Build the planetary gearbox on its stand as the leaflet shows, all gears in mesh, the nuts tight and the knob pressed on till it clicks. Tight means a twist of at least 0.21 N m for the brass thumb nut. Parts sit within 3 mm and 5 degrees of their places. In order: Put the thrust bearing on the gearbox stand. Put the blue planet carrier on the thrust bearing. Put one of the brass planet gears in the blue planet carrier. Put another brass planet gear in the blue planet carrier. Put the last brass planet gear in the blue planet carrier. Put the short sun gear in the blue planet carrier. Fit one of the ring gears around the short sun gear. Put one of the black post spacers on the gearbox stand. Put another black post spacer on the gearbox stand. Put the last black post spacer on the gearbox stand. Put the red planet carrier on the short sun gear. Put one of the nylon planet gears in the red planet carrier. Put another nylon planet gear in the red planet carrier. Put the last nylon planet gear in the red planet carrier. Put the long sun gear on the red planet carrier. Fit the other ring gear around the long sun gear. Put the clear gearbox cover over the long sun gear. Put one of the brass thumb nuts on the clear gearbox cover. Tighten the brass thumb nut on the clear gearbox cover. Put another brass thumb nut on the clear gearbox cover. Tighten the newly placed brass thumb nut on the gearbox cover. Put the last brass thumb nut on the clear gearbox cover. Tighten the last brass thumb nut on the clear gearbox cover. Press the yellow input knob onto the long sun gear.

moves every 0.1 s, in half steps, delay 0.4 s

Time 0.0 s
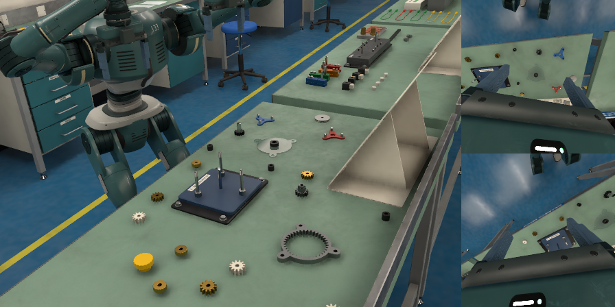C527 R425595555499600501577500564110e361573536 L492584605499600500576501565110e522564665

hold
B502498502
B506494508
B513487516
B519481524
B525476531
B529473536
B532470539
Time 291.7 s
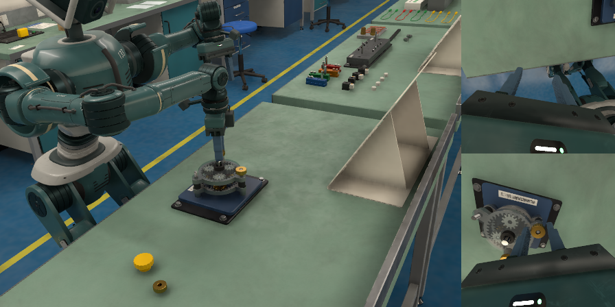C527 R484646527500600500497500600034e432589473 L488622606513598484422500437061e466601681

R500500500500498500500
R500500500500508500500
R500500500500544500500
R500500500502584500500e502492502
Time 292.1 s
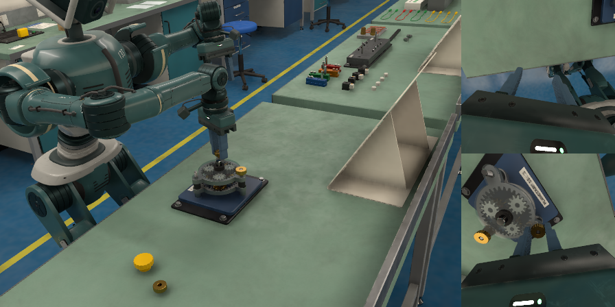C527 R484646527500600500443500582027e432590473 L488622606513598484422500437061e466601681

R500500500502602500500
R500500500502606500500
R500500500502606500500
R500500500502606498500
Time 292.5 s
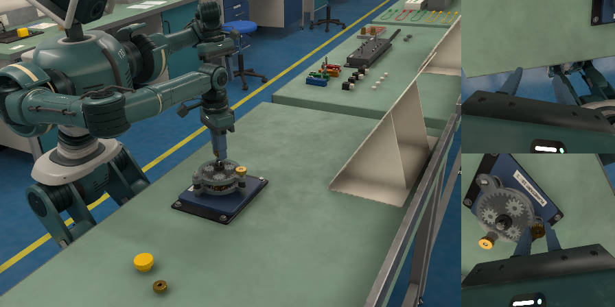C527 R484646527500600500463500593026e432590473 L488622606513598484422500437061e466601681

R500500500502606498500
R500500500502606498500e498490500
R500500500502604498500
R500500500502606498500
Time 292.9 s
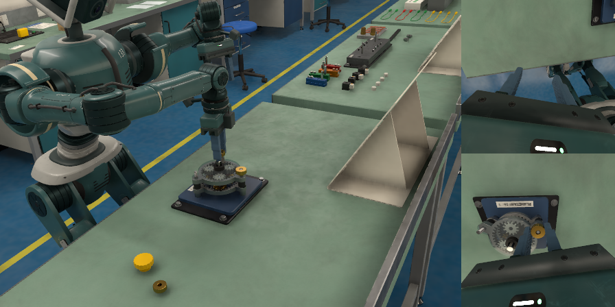C527 R484646527500600499542501591026e432588473 L488622606513598484422500437061e465601681

R500500500502606498500
R500500500502606498500
R500500500500604498500
R500500500500604498500
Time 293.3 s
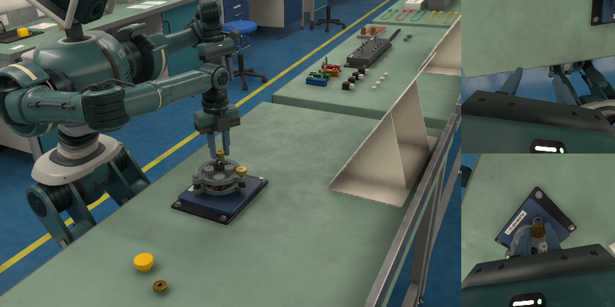C527 R484646527499600499595501532026e432587474 L488622606513598484422500437061e466601681

R500500500500606498500e496484499
R500500500500606498500
R498502500500604498500
R498502500500604500500
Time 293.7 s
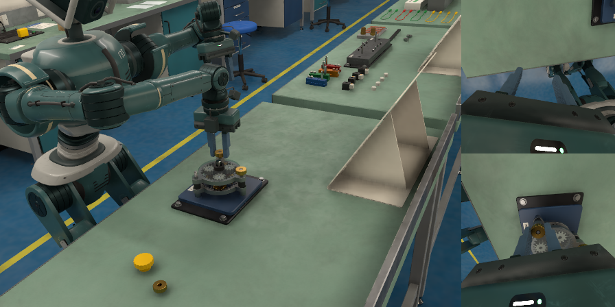C527 R484646527499600500589500454026e432585474 L488622606513598484422500437061e466601681

R498502500502606500500
R498502500502606500500
R498502500502606500500
R498502500502606500500
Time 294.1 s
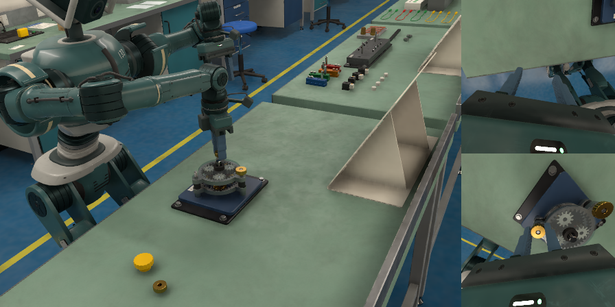C527 R485647527500600500527500404026e432583474 L488622606513598484422500438061e466601681

R498500500502606500500e497482504
R500500500502604500500
R500500500502606498500
R500500500502600498500
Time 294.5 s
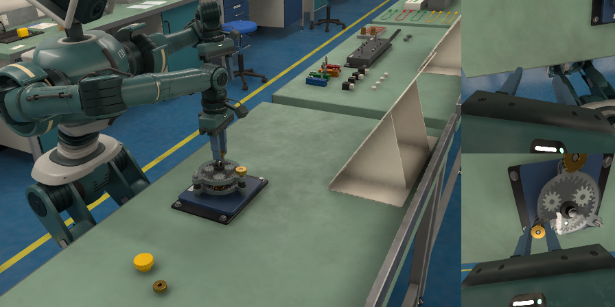C527 R485647527500600500449500414026e431580475 L488622606513598484422500437061e466601681

R500500500502562500500
R498500500500522500500
hold
hold
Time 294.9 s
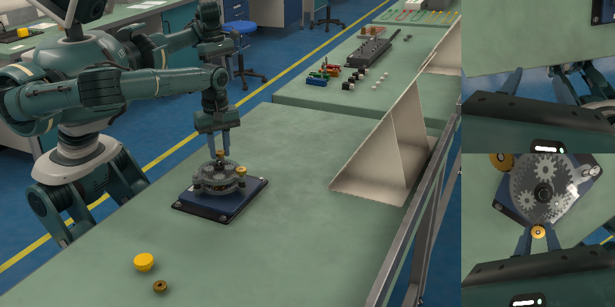C527 R484647527500600500403500476027e431577476 L488622606513598484422500437061e466601681

R500500498500502500514
R500500498500500500507
R500500500
hold
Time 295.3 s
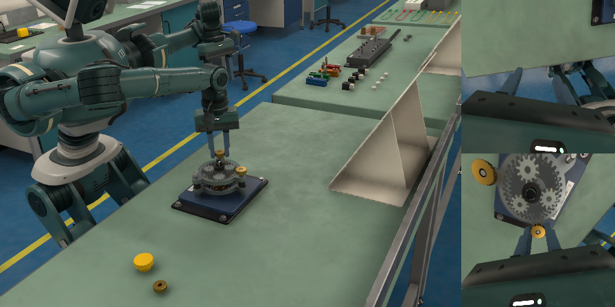C527 R484647527500600500400500494026e431576476 L488622606513598484422500437061e466601681

R500498500
R500488500
R500478500
R500472500
R500472500
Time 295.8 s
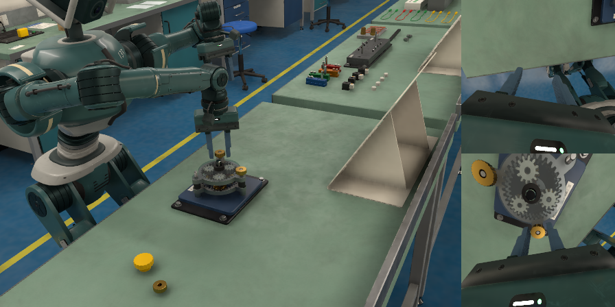C527 R484647527500600500400500494033e431576476 L488622606513598484422500437061e466601681

R500478500
R500486500
hold
hold
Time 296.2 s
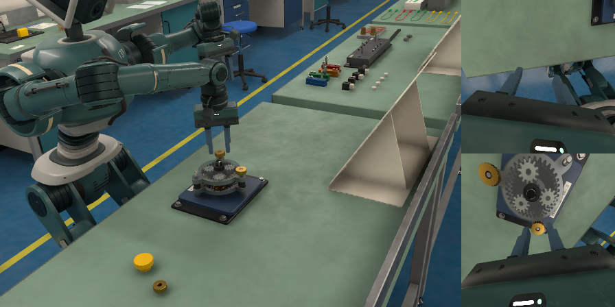C527 R484643527500600500400500494033e430574476 L488622606513598484422500437061e466601681

hold
hold
hold
R496486491500496500518
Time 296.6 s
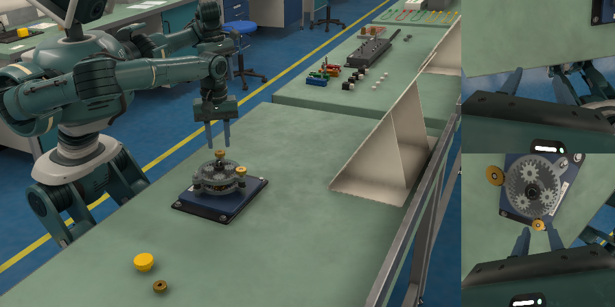C527 R484639527500600500400500494033e430572476 L488622606513598484422500437061e466601681

R492472476500490500500
R485474444500478500500
R476486416500466500500
R471494400500458500500
R467498396500456502500
R467500396500456502500
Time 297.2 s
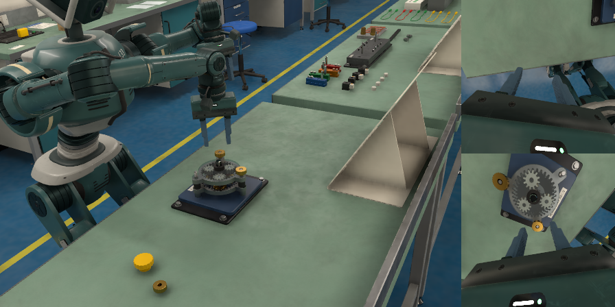C527 R483635523500600500401500488051e428571474 L488622606513598484422500437061e466601681

R470502394498454500500
R470500392498454500500e436512453
R470500392498454500500e437512459
R470500394498454500500e439512466
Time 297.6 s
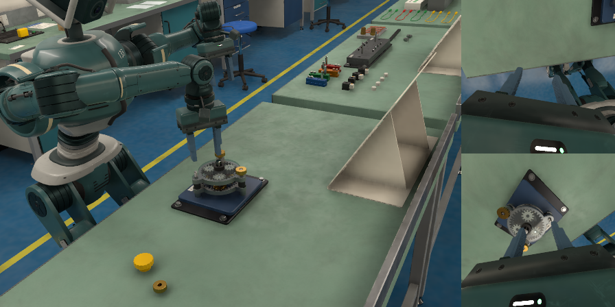C527 R476634501500600501410500457051e416573460 L488622606513598484422500438061e465601681

R468500394500454502500
R468500392500454502500
R468502394498454500500
R468500394498454500500
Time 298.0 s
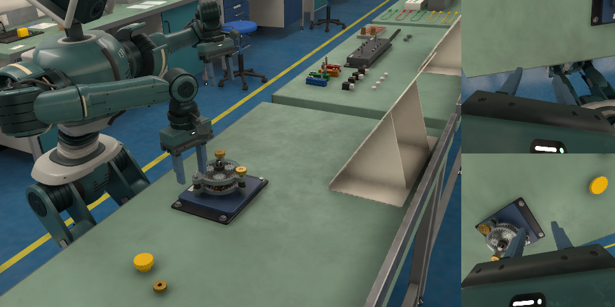C527 R470634477501600500430501429051e402576449 L488622606513598484422500437061e465601681

R470498394498456500500
R473502401498458502500
R475510411498462502500
R481522431498470500500
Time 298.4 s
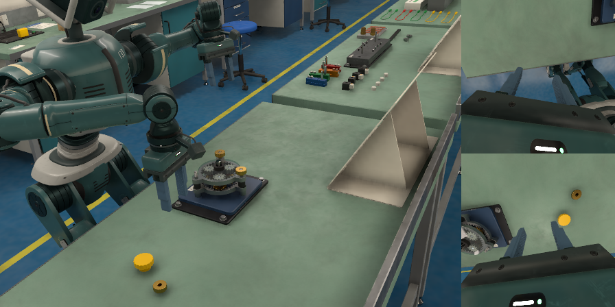C527 R462635453500600501459501409051e389580443 L488622606513598484422500437061e465601681

R485532450500478500500e493508496
R492542470500486500500
R495546483498492500500
R497550493
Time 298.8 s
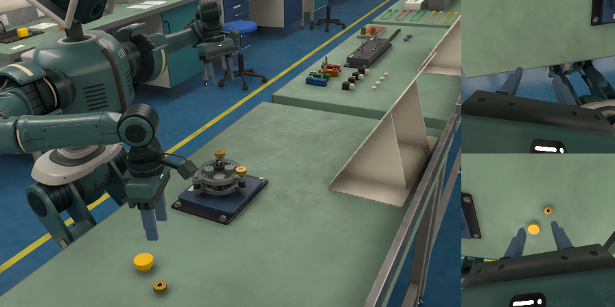C527 R456636432500600500488500401051e382583441 L488622606513598484422500437061e465601681

R500550498
R502550500
R502548500
R500538500
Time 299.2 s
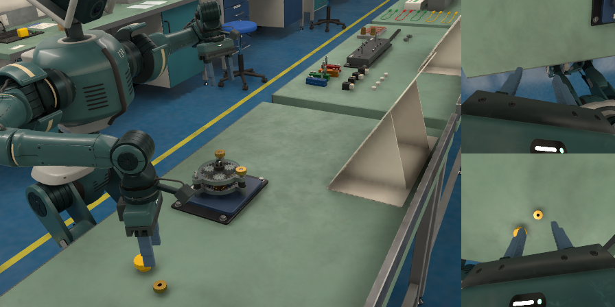C527 R454645426500600500498500400051e381586440 L488622606513598484422500437061e465601681

R500524500
R500512500
hold
hold
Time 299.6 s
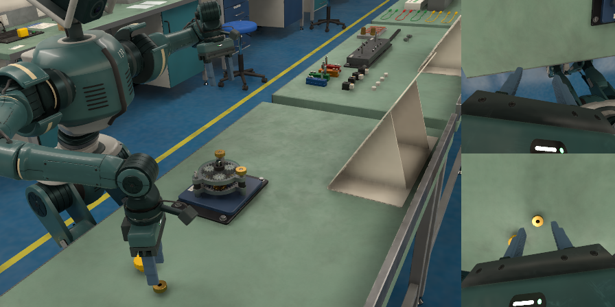C527 R454656426500600500498500400051e381590439 L488622606513598484422500437061e465601681

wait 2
R502510500500500500494
R504520501
R502526500
R500526500502500500494
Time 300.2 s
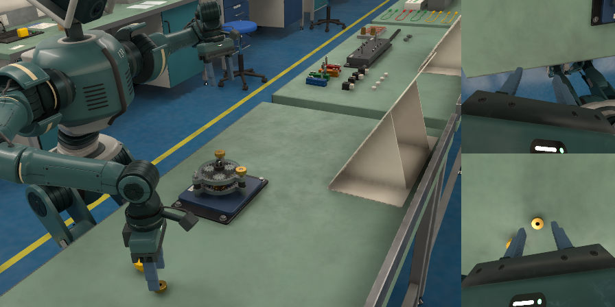C527 R455659426500600500498500400051e382592439 L488622606513598484422500437061e465601681

R500520500
R502514500500500500497
R500508500
hold
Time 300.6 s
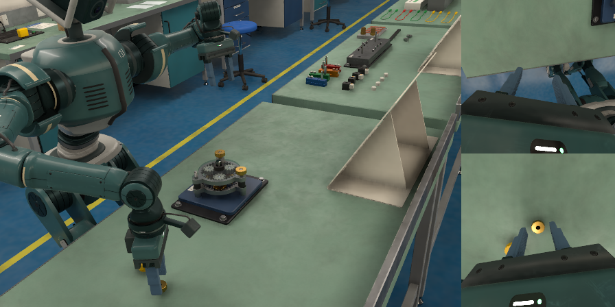C527 R455663426500600500498500400041e382593440 L488622606513598484422500437061e465601681

hold
R500500500500500500494
hold
R500500500500500500494
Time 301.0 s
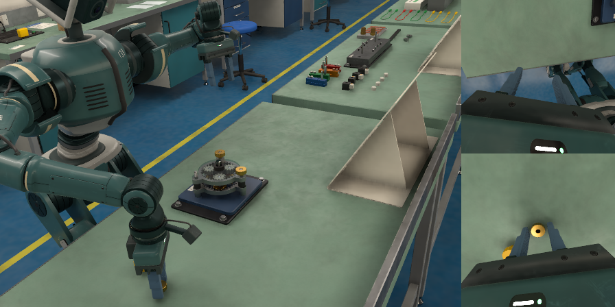C527 R455666426500600500498500400036e383595440 L488622606513598484422500437061e465601681

hold
R500500500500500500494
hold
R500498500
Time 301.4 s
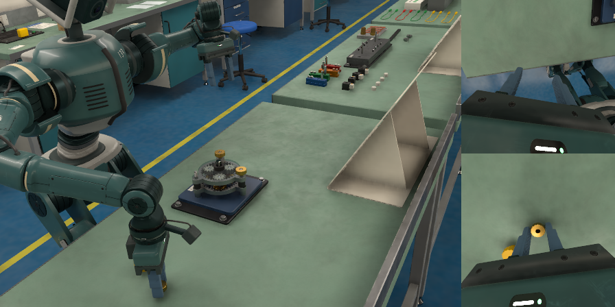C527 R455666426500600500498500400027e383595440 L488622606513598484422500437061e465601681

R500484500
R500466500
R500456502
R500456502
R500468500
R500480498
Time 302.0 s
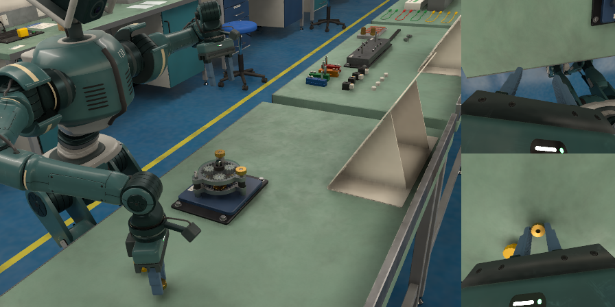C527 R455663426500600500498500400027e383594440 L488622606513598484422500437061e465601681

R500490498
hold
hold
R500480500
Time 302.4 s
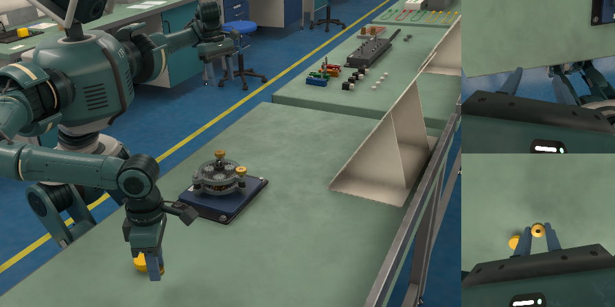C527 R455655426500600500498500400027e382591440 L488622606513598484422500437061e465601681

R500454502498500500500
R502426511498496500500e495466503
R503414527500488500500e497458506
R510432561500474500500e505470505
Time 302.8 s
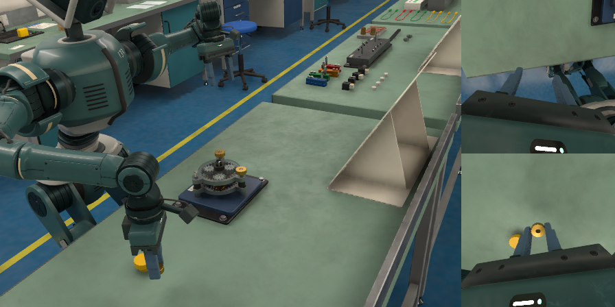C527 R455654426500600500498500400027e382591440 L488622606513598484422500437061e465601681

R517460591500462502500
R522482608500456502500
R523494612502452500500
R522500614502452500500
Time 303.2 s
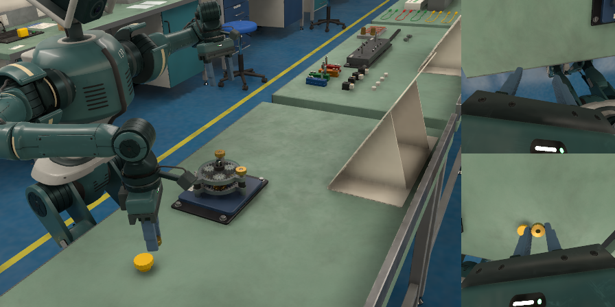C527 R456638430501600499504499400027e381584440 L488622606513598484422500438061e465601681

R520502614500452500500
R520500614500452500500e546488517
R522500614502452500500e553486523
R521500610502454500500e560488528
